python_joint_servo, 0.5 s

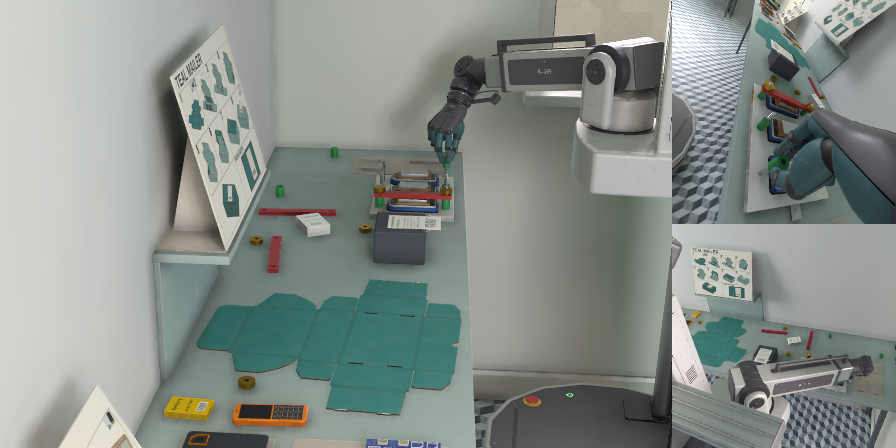R joints 46 77 50 36 -92 -116, 445 -261 83, 4 2 -100, 41 91 4, 14, tips 15 32 122, 24 60 122, 6 62 123, -9 30 72, -18 31 64. Torso joints 697. Base. Camera 229 2392 941, 17 -91 -37, -98 -19 0
arm.servo_j([0.808, 1.348, 0.050, 0.634, -1.613, -2.022])
arm.gripper.move(0.014)
arm.move_thumb(0.015, 0.032, 0.122)
arm.move_index(0.024, 0.060, 0.122)
arm.move_middle(0.006, 0.062, 0.123)
arm.move_ring(-0.009, 0.030, 0.072)
arm.move_little(-0.018, 0.031, 0.064)
torso.move(0.697)
base.move(0.000, 0.000, 0.000)

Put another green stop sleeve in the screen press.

arm.servo_j([0.808, 1.323, 0.053, 0.634, -1.592, -2.036])
arm.gripper.move(0.000)
arm.move_thumb(0.016, 0.041, 0.119)
arm.move_index(0.023, 0.057, 0.121)
arm.move_middle(0.006, 0.055, 0.121)
arm.move_ring(-0.008, 0.029, 0.067)
arm.move_little(-0.016, 0.031, 0.059)
